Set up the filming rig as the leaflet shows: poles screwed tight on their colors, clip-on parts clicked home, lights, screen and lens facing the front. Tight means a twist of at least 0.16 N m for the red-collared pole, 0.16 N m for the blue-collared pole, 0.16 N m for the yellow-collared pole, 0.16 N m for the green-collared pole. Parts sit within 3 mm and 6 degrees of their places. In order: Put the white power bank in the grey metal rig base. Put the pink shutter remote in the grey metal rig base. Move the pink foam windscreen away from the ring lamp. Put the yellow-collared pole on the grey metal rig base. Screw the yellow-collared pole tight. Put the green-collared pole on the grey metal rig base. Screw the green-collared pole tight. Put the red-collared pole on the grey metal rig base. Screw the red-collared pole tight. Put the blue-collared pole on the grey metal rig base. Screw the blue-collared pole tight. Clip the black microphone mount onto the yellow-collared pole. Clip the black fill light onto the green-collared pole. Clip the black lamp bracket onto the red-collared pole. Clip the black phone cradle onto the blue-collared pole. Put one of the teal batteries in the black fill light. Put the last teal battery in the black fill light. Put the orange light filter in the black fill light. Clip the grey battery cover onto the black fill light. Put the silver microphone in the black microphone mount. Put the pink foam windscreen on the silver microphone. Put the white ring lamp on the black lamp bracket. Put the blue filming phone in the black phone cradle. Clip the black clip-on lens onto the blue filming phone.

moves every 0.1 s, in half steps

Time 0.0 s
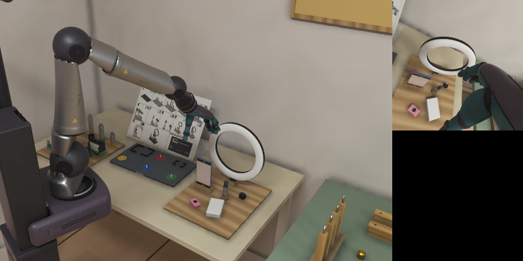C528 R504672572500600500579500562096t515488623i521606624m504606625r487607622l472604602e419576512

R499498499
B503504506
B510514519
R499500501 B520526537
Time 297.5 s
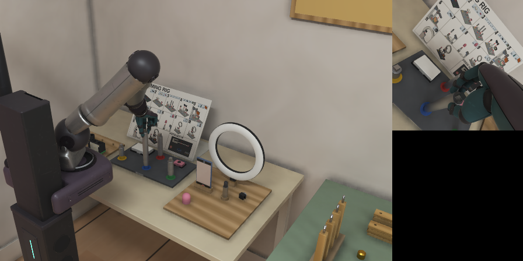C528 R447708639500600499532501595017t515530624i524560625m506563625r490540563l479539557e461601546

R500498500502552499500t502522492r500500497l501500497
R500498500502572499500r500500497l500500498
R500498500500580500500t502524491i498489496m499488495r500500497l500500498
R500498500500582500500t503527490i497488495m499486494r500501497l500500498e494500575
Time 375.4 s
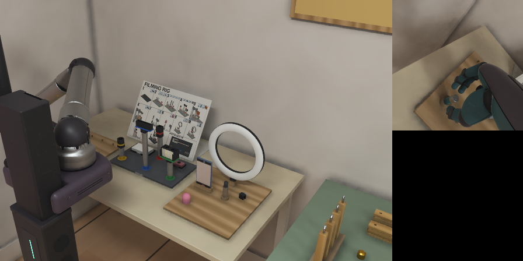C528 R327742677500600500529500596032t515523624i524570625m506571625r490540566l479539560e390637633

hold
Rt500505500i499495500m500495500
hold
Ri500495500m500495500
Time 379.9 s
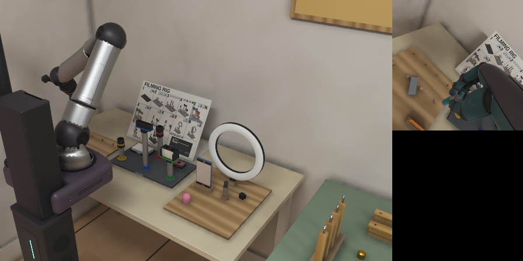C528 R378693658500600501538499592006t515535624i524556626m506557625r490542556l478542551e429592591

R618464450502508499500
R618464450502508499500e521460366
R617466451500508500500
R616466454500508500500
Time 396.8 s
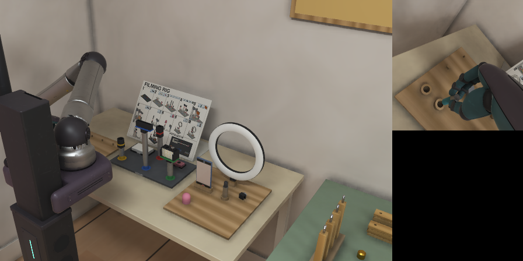C528 R337733671500600500529500596006t515535625i524555625m506557626r490542556l478541552e402630631

Rr500501499l500501499
hold
hold
R503480496e510496497
R504458495
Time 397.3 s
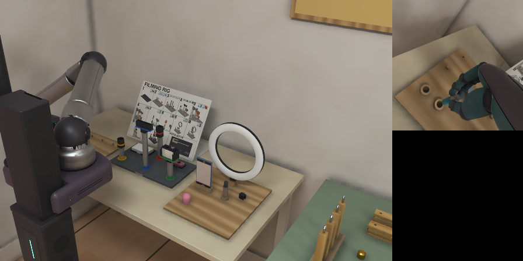C528 R337731670501600500529500596006t515535625i524555625m506557626r490543556l478542551e403629631

R511432495
R520414492
R536400486500502500500
R554392479
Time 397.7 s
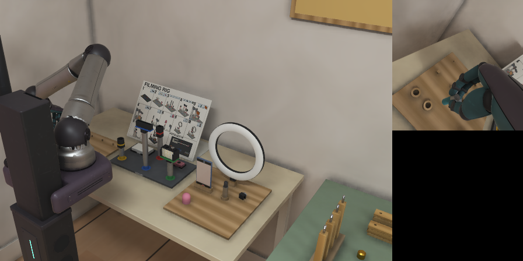C528 R341717669500600501530499596006t515535625i524555625m506557626r490543556l478542551e408621626

R573394471498504501500
R586400467500504500500t501511496m500493497e581424425
R598410463500506500500t501512496
R604420462500506500500t502514495i498495498m499492496
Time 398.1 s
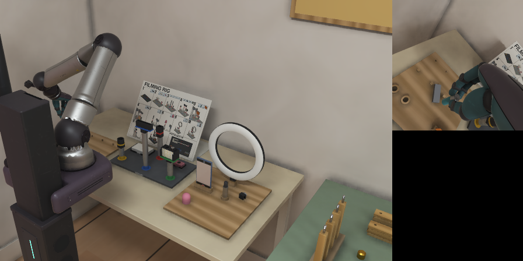C528 R356700664500600501532499595006t515535624i524555625m507557626r490543556l478542551e421607613

R611428458499506498500m499492496
R615436457499508498500
R618444455499508498500t501513496e571450380
R621450456500510500500e567460378
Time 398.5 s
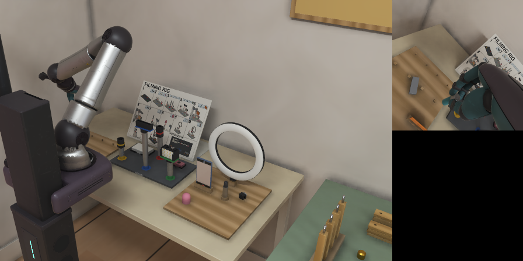C528 R376689657500600501536499593005t516536624i524556625m506557626r490543556l478542551e434595593

R623456455498510501500e563470373
R623460455500510500500e558478369
R625464454499510498500t500511497m500493497
R625464454499510498500t500510497i499495499m500494497
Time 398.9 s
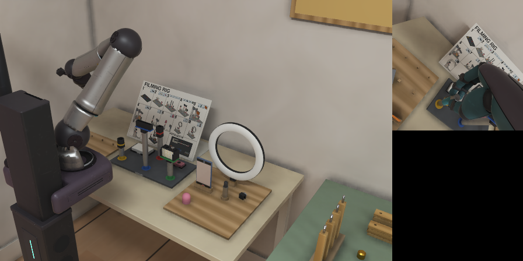C528 R397682649500600500542499591006t516536624i524555625m506557626r490543556l478542551e445591571

R626466453499510498500t499509497i499496499
R626468453500510500500t499510496
R628472452500512500500t500512496i499495498m500493497
R628474452500512500500t500513496i499494498
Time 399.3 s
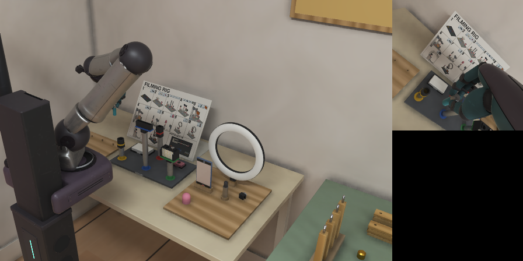C528 R419677641500600500547500588006t515535624i524555625m506557626r490543556l478542551e455596549

R628478452500510500500t500512496i499495498
R629484454499510498500t500510497i499496499m500494497
R629492454499510498500t500512496m500493496
R627500455499510498500t500510497m500493497
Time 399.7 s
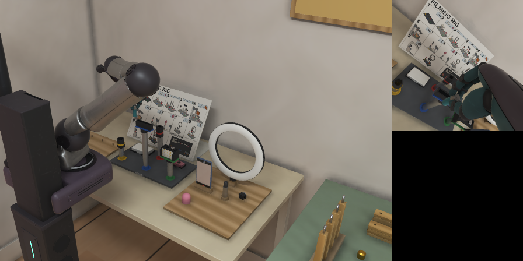C528 R442675633500600500553500585006t515536624i524555626m506557625r490543556l478542551e462605530

R626512453500508500500t500512496i499495498
R623528455500508500500t500513496m499492497
R615548457m499492496
R600564462499506498500
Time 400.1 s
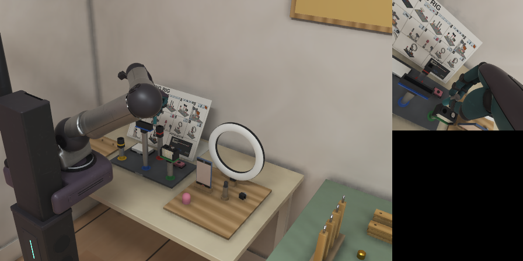C528 R463680626500600500556500583005t515536624i524555625m506557626r490543556l478542551e464616516

R577576470
R554582479
R534580487
R519572493
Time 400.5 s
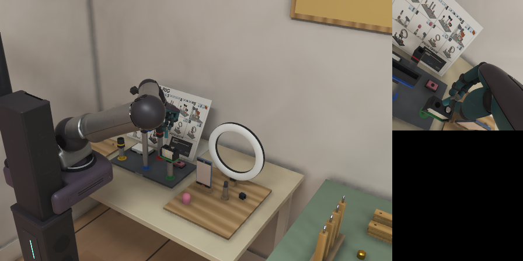C528 R472694622500600499557500582005t515536624i524555625m506557626r490543556l478542551e467623512

R507558496
R501544497
R499526498502502499500t500509497i499497499m500494497
hold
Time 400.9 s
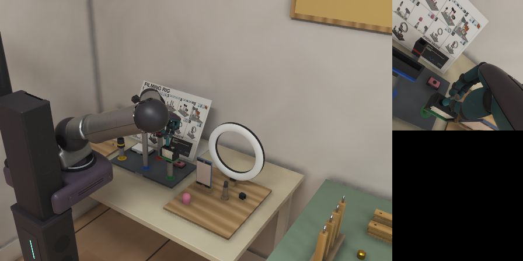C528 R473701622501600500557500582006t515536624i524555626m506557626r490543556l478542551e469626513

hold
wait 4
R498498501
hold
hold
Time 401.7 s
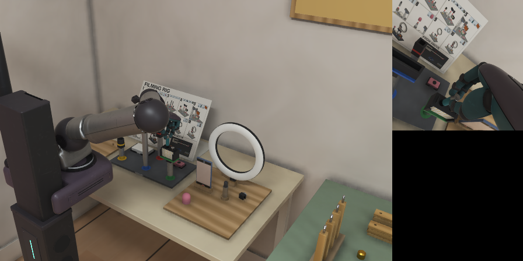C528 R473702622501600500558499582006t515535624i524555626m506557625r490543556l478542551e469626513

R497500499
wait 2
R497502499502500499500
R496504497504500500500
R496506497
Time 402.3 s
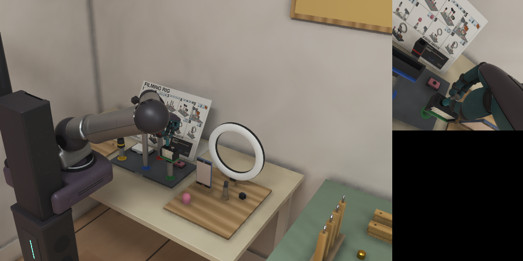C528 R473702622501600501558498582006t515535624i524555626m506557625r490543556l478542551e469627513

R495508498506498499500
R496506500504498500500
R497502499
hold
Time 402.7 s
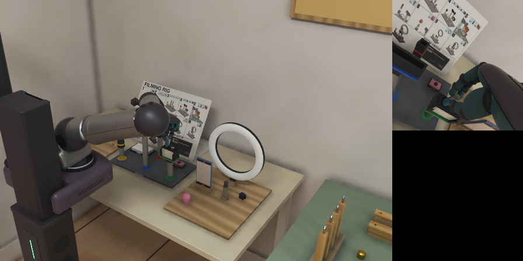C528 R473703622501600504557497582006t515535624i524555626m506557625r490543556l478542551e469628511

hold
hold
R500502500
R500506500
R500508500
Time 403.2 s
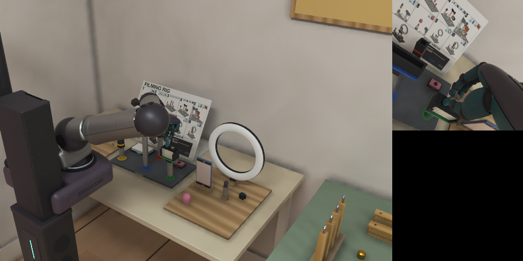C528 R473704622501600504557497582006t515535624i524555626m506557625r490543556l478542551e470628511

R500506500
R497508499
R497508499
hold
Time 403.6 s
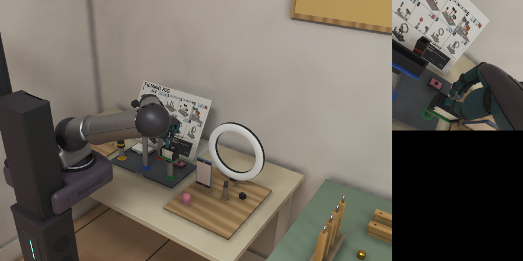C528 R473705622501600504557497582006t515535624i524555626m506557625r490543556l478542551e470629512

hold
R499500498
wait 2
R497508499t500508498i499497499m500495498
R497516499t500507498i499498499r500500501
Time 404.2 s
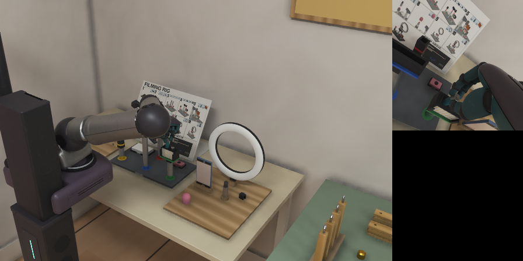C528 R473706622501600504557497582006t515535624i524555626m506557626r490543556l478542551e470630512

R497522499l500500501
R498522501t500507498l501499501e511522503
R498524501t500506498r500500501l501499502
R498522501r500499502
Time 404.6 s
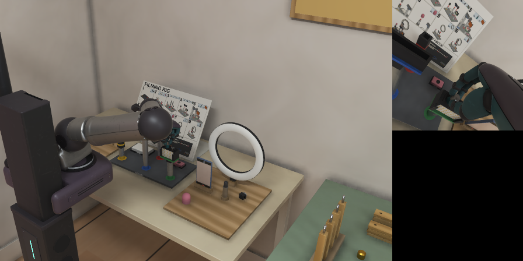C528 R473710622501600504557497582006t515535624i524556625m506557626r490543557l478541552e472633512

R499516498m500496498
hold
Rl500500501
hold
hold
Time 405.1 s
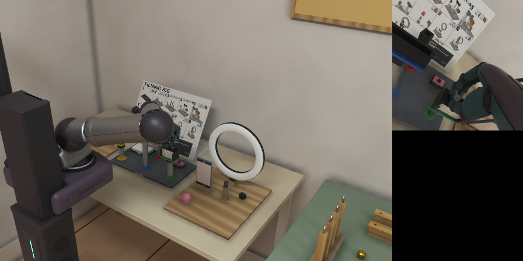C528 R473712622501600504557497582007t515535624i524556625m507557626r490542559l478541553e473634513

Rt500503499i500499500m500498499
Rt500499500i500499500m500499500
Rt500498500i500502500m500502500
Rt500496500i500505500m500504500
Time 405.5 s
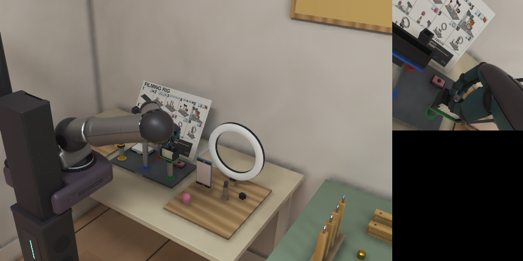C528 R473712622501600504557497582009t515533624i524556626m507558626r490542559l478541554e473634512

Rt500491500i500513500m500511500r500500502l500499501
Rt500492500i500512500m500510500l500500502
Rt500496500i500507500m500506500l500500502
Rr500500502l500500502
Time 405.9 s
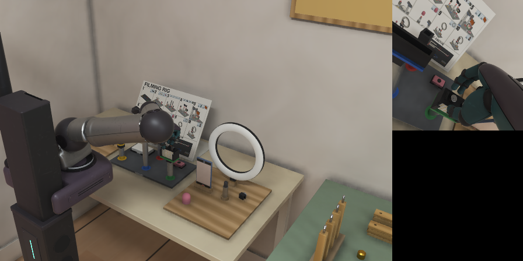C528 R473712622501600504557497582028t515525624i524568626m507569626r490542562l478540556e473634513

Rm500499500
Ri500499500r500500502l500500502
R498496501r500500502
R498490501r500500502
R497484499r500500502l501500501
R499478498
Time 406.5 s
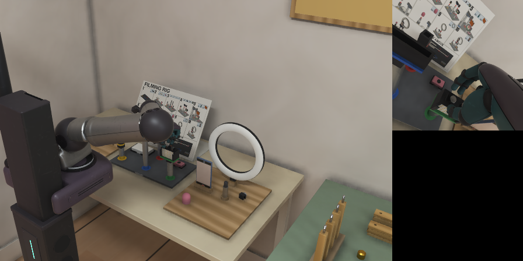C528 R473711622501600504557497582027t515526624i524568625m507568626r490542564l478540558e472633513

R499476498r500499501l501499501
R497474499r500499501
R497476499
R497480499
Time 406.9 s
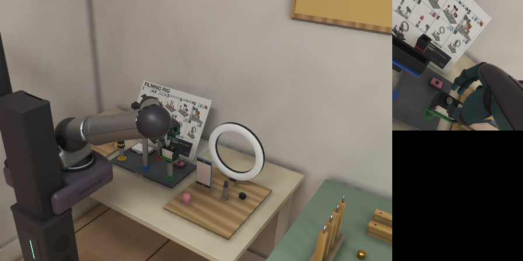C528 R473707622501600504557497582027t515526624i524568625m507568626r490541566l479539559e471630512

hold
R500494500
hold
hold
hold
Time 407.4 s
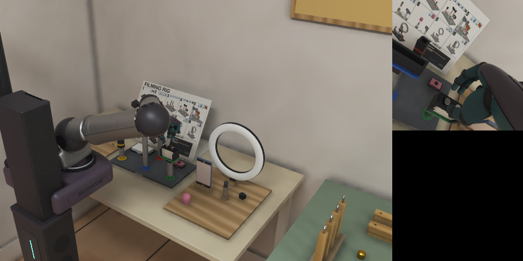C528 R473705622501600504557497582027t515526624i524568625m507568626r490541566l479539559e470629512

R497482499e496496497
R496462500e490484494
R488438502e481470494
R477424503e475458495
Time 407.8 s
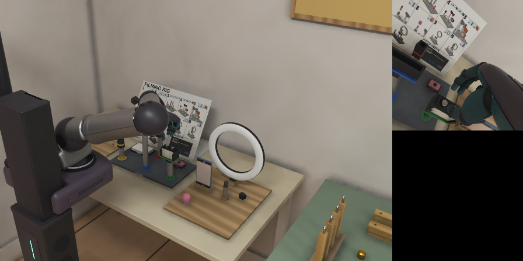C528 R472700622501600504557496582027t515526624i524568625m507568626r490541566l479539559e469626511

R455418509e476452506
R431418515e477448516
R407434521e483448533
R389454525
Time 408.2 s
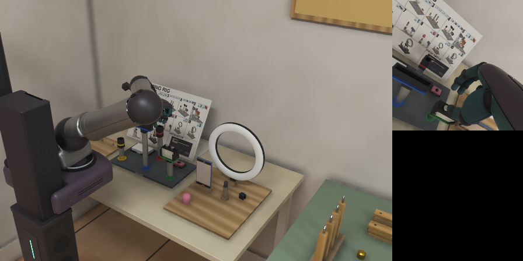C528 R463687625501600504557496582027t515526624i524568625m507568626r490541566l479539559e464618513

R378476529498500501500
R374494531
R373508529498498501500
R375518528
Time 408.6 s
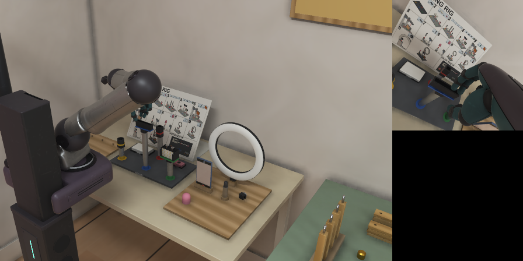C528 R444684629501600503557497582027t515526624i524568625m507568626r490541566l479539559e463608527

R377526527498498501500
R378532529
R378536529
R380538528498498501500e453466650
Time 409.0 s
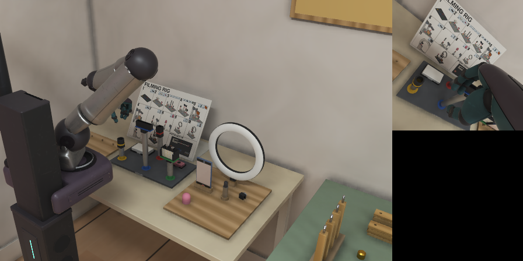C528 R420690635501600502557498582027t515526624i524568625m507568626r490541566l479539559e458598550

R381542527e449480654
R383546526e444496657
R385554526e438512660
R387560525e437530661
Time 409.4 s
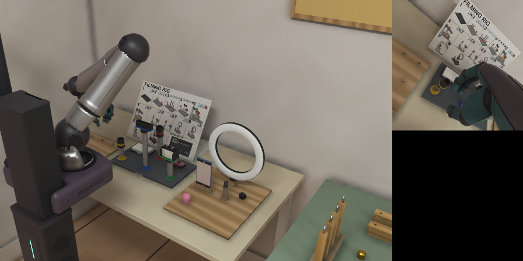C528 R400698641500600501556499583027t515526624i524568625m507568626r490541566l479539559e449597577

R392568522498498501500
R397574522
R408582518
R422586515
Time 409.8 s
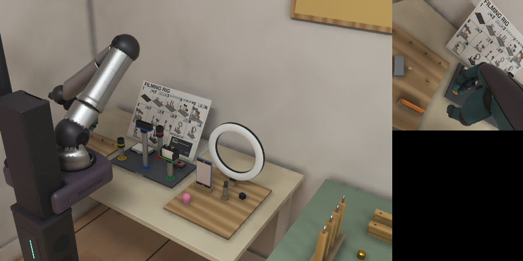C528 R382710645500600500556500583027t515526624i524568625m507568626r490541566l479539559e438606604

R440586511e443576599
R456582507e454574580
R471572504e465566563
R482564500
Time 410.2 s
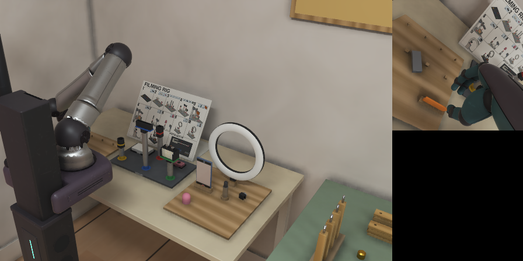C528 R374725647500600500555500583027t515526624i524568625m507568626r490541566l479539559e429618619

R490550498
R496540497
R499522498
R499510498
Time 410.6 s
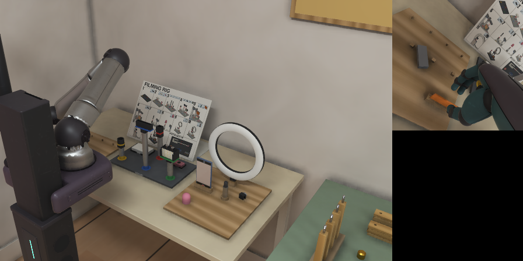C528 R372732647500600500555500583027t515526624i524568625m507568626r490541566l479539559e426624623

hold
hold
R501498497
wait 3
R503498496
hold
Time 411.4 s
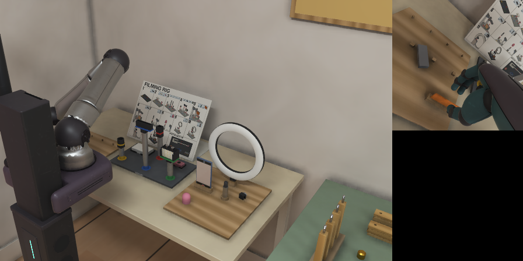C528 R372733647500600500555500583027t515526624i524568625m507568626r490541566l479539559e426624624

hold
hold
R501508497
R501520497
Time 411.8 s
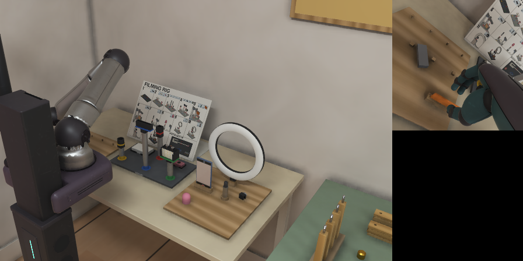C528 R372734647500600500555500583027t515526624i524568625m507568626r490541566l479539559e426624624

R499530498
R500532500500498500500
R501530497
R501522497
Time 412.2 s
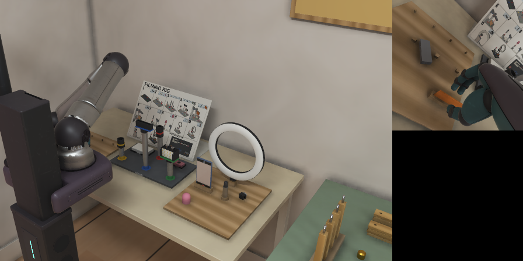C528 R372739647500600500555500584027t515526624i524568625m507568626r490541566l479539559e425628626

R501514497
hold
hold
Rt500505500i500495500m500494500
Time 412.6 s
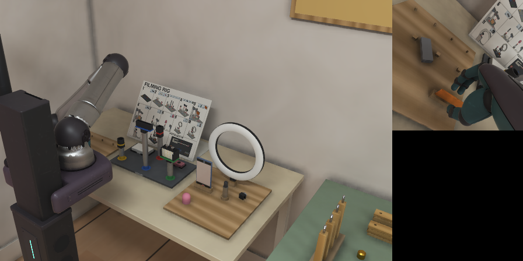C528 R372741647500600500555500584027t515526624i524567625m507567626r490541566l479539559e424630627

hold
Rt500505500i500494500m500494500
Rt500504500i500494500m500494500
Rt500504500i500494500m500494500
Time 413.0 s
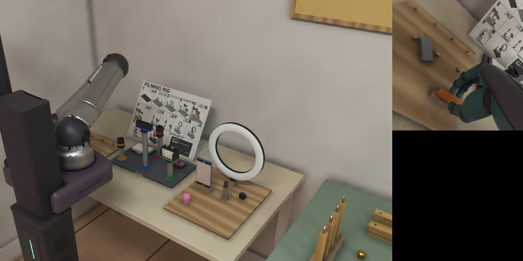C528 R372741647500600500555500584012t515532624i524560626m507559626r490541566l479539559e424630627

Rt500504500i500494500m500494500
Rt500504500i500494500m500494500
Rt500504500i500494500m500494500
Rt500505500m500496499
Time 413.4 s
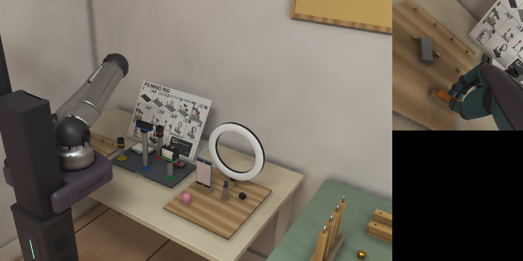C528 R372741647500600500555500584001t515536625i524553626m507553626r490541566l479539559e424630627

Rt500505500i499497499m500498499
Rt500504499i499496499m499496498
Rt501510496i498494498m499493497r500500498l500500499
Rt502516493i497490496m499490495r500500497l500500497
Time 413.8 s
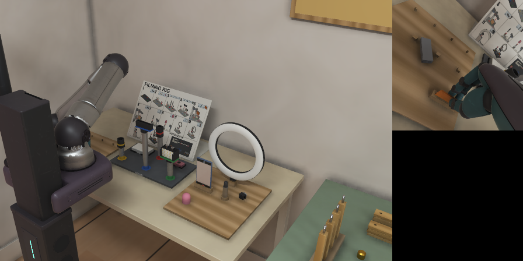C528 R372741647500600500555500584000t515538624i524552626m506552626r490541565l479539558e424630627

Rt502517493m499490495l501500497
Ri498490496m499490495r500500497
R501492497r500500497l501501498
R501486497l500500498
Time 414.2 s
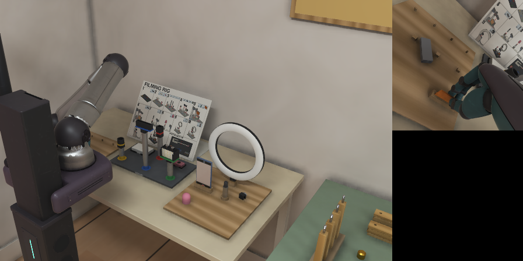C528 R373740647500600500555500584000t516538624i525551626m507551626r490540561l479540555e424630627

R501478497r500500497l500500498
R500472496i497491497l500500498e508486489
R501468497
R501464497r500501498l500501498
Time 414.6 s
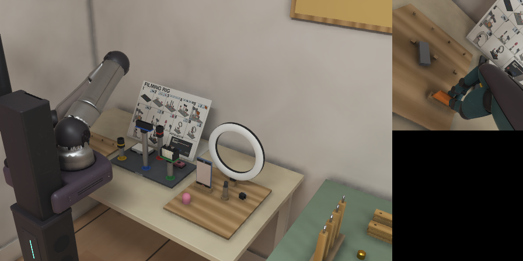C528 R373736647500600500555500584000t516537624i525550626m507550626r490540559l479540553e426627625

R499468498
R499474498
R499484498i497493497r499501499l500501499
R501492497
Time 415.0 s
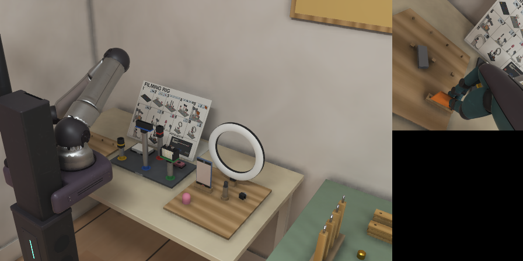C528 R372732647500600500555500584000t515537624i524549625m507550626r490542557l478541551e426623623

hold
Ri498495498r500501499
hold
hold
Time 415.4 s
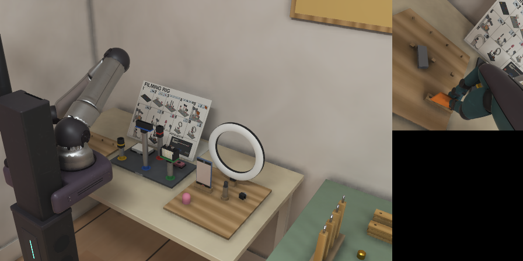C528 R372732647500600500555500584000t515537624i524549625m507550626r490542556l478542551e427623623

R504480498
R509462495
R520442492
R534430487500502500500e537444445
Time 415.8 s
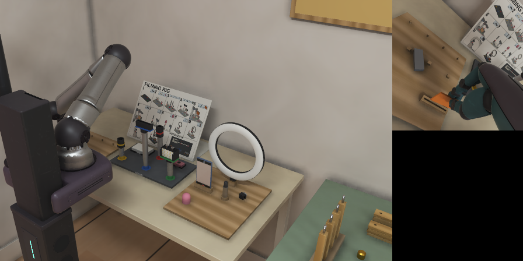C528 R374725647500600500555500584000t515537624i524549625m507550626r490543556l478542551e428618619

R555424481e554434425
R576422477e564428402
R593426470500502500500e569426381
R604432467502504499500e568430366
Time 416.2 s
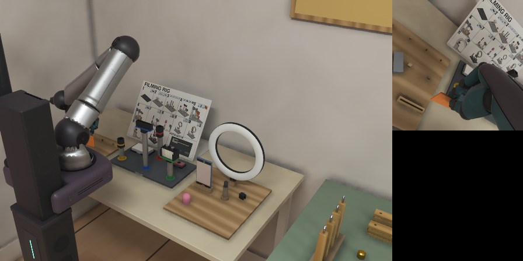C528 R387712643500600500556500583000t515537624i524549625m507550626r490543556l478542551e439606604

R611440466
R614448464502506499500t503519493
R616452463e540452342
R618456462500506500500e529462339
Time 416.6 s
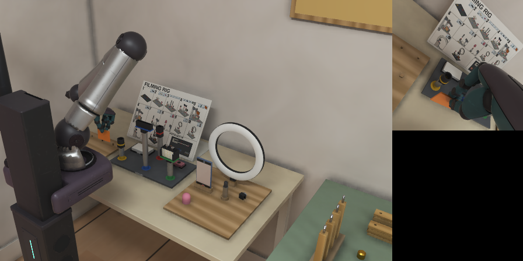C528 R407703637500600501558499581000t515537624i524549625m507550626r490543556l478542551e448596578

R619458464500506500500e522474338
R619458464502506499500e512484341
R619458464501506497500e510498344
R620458463501506497500e506510351
